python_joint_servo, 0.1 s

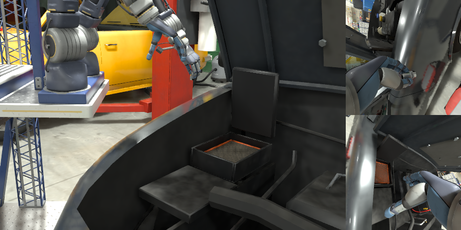R joints 43 1 4 130 52 29 -81, 545 -318 1042, 0 0 -100, 100 0 0, 81, tips 13 -10 103, 18 89 104, 3 90 105, -11 90 102. L joints -15 23 -7 126 -61 -9 7, 669 53 926, 27 38 -88, -56 81 17, 13, tips 13 -27 104, 20 -54 105, 5 -51 105, -9 -36 47. Torso joints 513. Camera 517 -1355 1182, 5 95 -29, 100 -4 3
right.servo_j([0.757, 0.015, 0.071, 2.271, 0.903, 0.505, -1.418])
right.gripper.move(0.081)
right.move_thumb(0.013, -0.010, 0.103)
right.move_index(0.018, 0.089, 0.104)
right.move_middle(0.003, 0.090, 0.105)
right.move_ring(-0.011, 0.090, 0.102)
left.servo_j([-0.270, 0.400, -0.123, 2.196, -1.072, -0.156, 0.127])
left.gripper.move(0.013)
left.move_thumb(0.013, -0.027, 0.104)
left.move_index(0.020, -0.054, 0.105)
left.move_middle(0.005, -0.051, 0.105)
left.move_ring(-0.009, -0.036, 0.047)
torso.move(0.513)

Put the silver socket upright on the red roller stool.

right.servo_j([0.757, 0.015, 0.071, 2.272, 0.905, 0.503, -1.420])
left.servo_j([-0.233, 0.487, -0.268, 2.246, -1.036, -0.356, -0.034])
left.gripper.move(0.000)
left.move_thumb(0.013, -0.033, 0.103)
left.move_index(0.019, -0.051, 0.104)
left.move_middle(0.005, -0.049, 0.104)
left.move_ring(-0.009, -0.035, 0.048)
